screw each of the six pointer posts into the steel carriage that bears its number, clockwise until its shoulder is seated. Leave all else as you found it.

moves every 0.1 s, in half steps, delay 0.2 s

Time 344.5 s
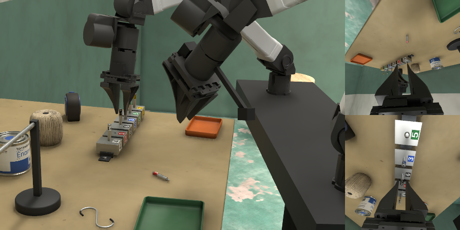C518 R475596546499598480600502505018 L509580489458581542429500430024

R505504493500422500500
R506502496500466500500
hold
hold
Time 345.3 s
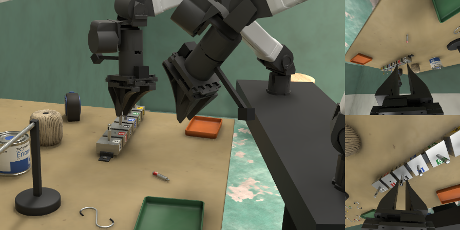C518 R474597546505598481591503540007 L509580489458581542429500430024

R495496507497632497500
R495496507497628497500
R496498505499630497500
R498498506501628498500
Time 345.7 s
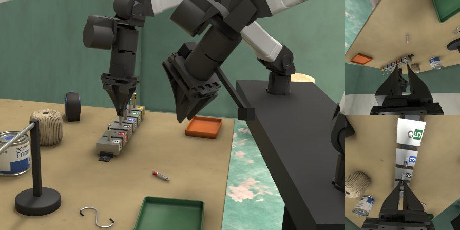C518 R474597546490598481589500454007 L509580489458581542429500430024

R501498507500630496500
R503498508500628496500
R503498508498628495500
R503498508498628495500
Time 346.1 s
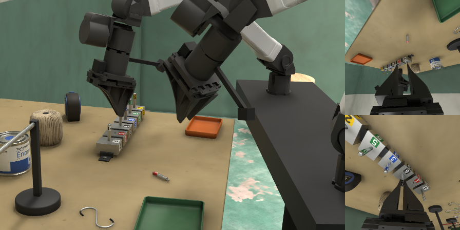C518 R473597546481598492532498405007 L509580489458581542429500430024

R504498506496628494500
R504498506493630495500
R505496504492630494500
R503498503492616494511
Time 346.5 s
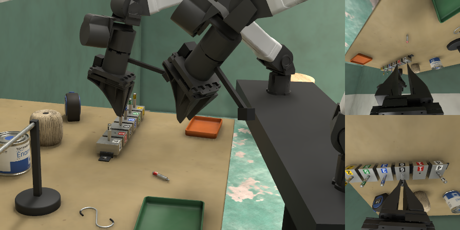C518 R473597547482598509449498414007 L509580489458581542429500430024

R504496495493532497500
R504496486496442500500
R503496488499386502500
R500494496500372504500
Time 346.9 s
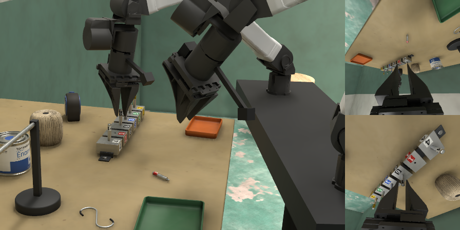C518 R474597546488599512416496447018 L509580489458581542429500430024

R499496493500370504500
R497498492499370506500
R500498491501370507500
R500500491501370507500
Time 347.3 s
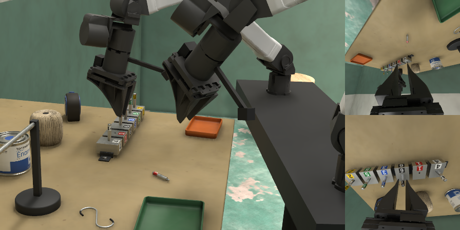C518 R474597546482598499485497401018 L509580489458581542429500430024

R504500495503372503500
R505500498504370502500
R503500497501372503500
R501502494500372504500
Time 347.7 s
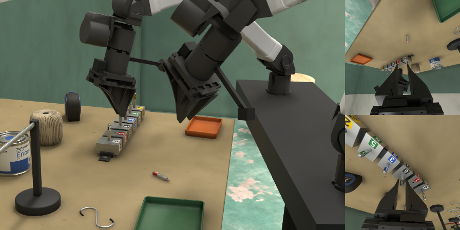C518 R475597546486598486567499426018 L509580489458581542429500430024

R502504494500370504500
R506504496501372503500
R508504497502372501500
R507502499502390501482
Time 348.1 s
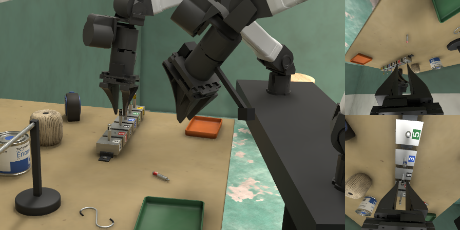C518 R474597545499598480600503505018 L509580489458581542429500430024

R499500502502470501500
R491498505499560502500
R494498504498614499500
R495498502497630497500
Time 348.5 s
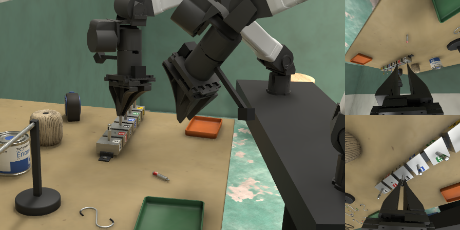C518 R474597546506598482588503548008 L509580489458581542429500430024

R494498504496632498500
R494496504496630498500
R494498504499628497500
R494498504499628497500
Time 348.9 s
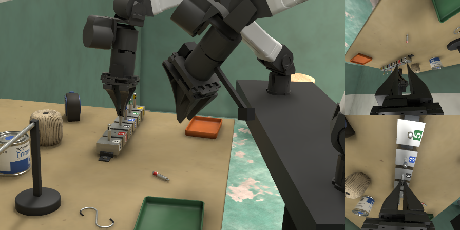C518 R474597546490598481589500454007 L509580489458581542429500430024

R496496505499628497500
R499498506499626497500
R499498506499628497500
R499498506497628497500
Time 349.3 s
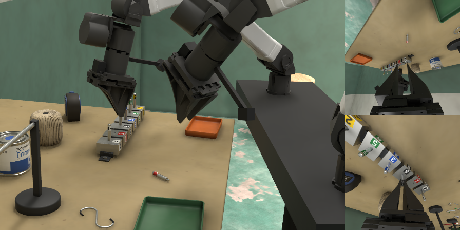C518 R473597546482598492532498405007 L509580489458581542429500430024

R499498506495630496500
R501496507493632495500
R501496507493630497500
R502498505493616497511
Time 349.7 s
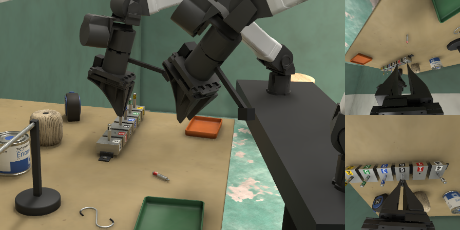C518 R474597547482598508449498414007 L509580489458581542429500430024

R503498497494532498500
R504496491496442498500
R502496490499388502500
R498496495500374504500
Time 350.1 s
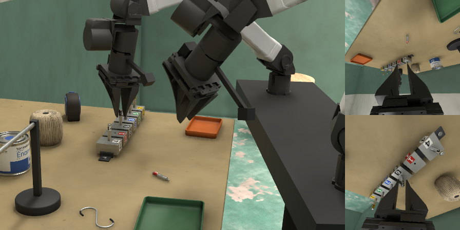C518 R474597546488599512416497446018 L509580489458581542429500430024

R494496493499372506500
R497496492499372506500
R499498493499370506500
R499498493500370504500
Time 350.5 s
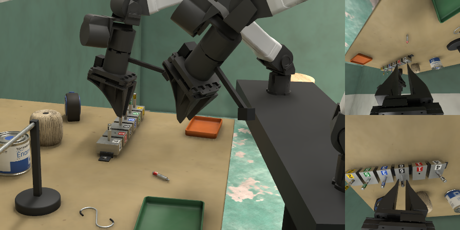C518 R474597546481598498496497400018 L509580489458581542429500430024

R504498495503372503500
R504500495503372503500
R504502495501372503500
R503502497501372503500
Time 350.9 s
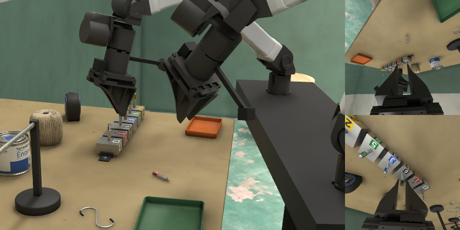C518 R475596546487598484575499434018 L509580489458581542429500430024

R503502497501370503500
R504502495500372504500
R504502495501374503500
R506500496501382503500
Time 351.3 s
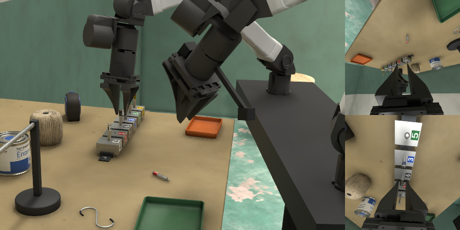C518 R475597546501598480599502516018 L509580489458581542429500430024

R504498495499422502500
R502500494498466499500
hold
hold
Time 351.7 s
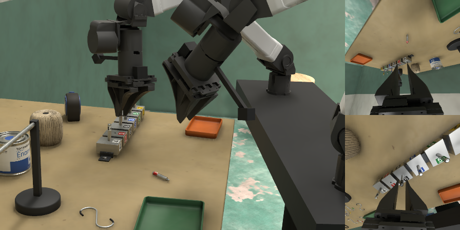C518 R475597546509598484576503565018 L509580489458581542429500430024

R497500503500548500482
R492498509498598499500
R495498507499624497500
R495498507499632497500
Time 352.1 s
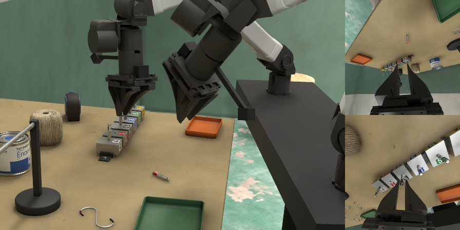C518 R474597546505598481591503541007 L509580489458581542429500430024

R495498507497630497500
R495498507497632497500
R495498507499630497500
R498498506501630498500
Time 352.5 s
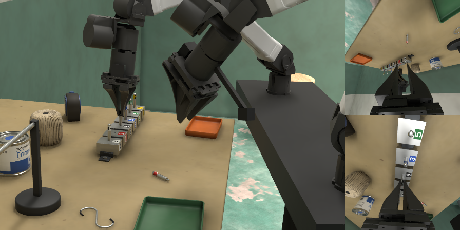C518 R474597546492598480594500465007 L509580489458581542429500430024

R499498506500628496500
R503500508500630496500
R503498508498630495500
R503498508496630494500
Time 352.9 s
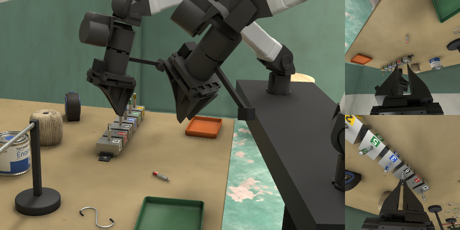C518 R473597546481598491533498406007 L509580489458581542429500430024

R504500506494630493500
R505498504494630493500
R505498504493630495500
R504498502493616495511
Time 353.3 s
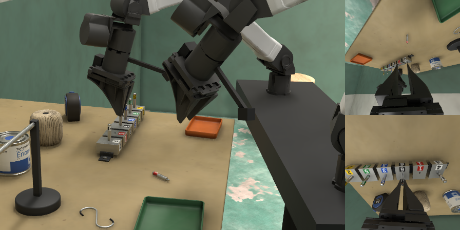C518 R473597547483598510440497420007 L509580489458581542429500430024

R505498493493534497500
R504498486492442499500
R503498488497386501500
R501496494501372503500
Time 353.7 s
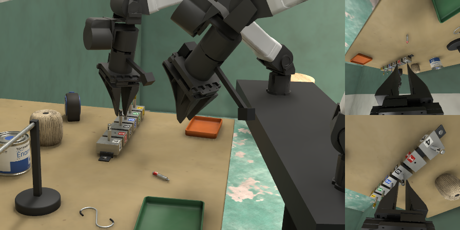C518 R474597546487599511421496439018 L509580489458581542429500430024

R498494499500370504500
R496496494499370506500
R497500492499370506500
R501500494502370505500
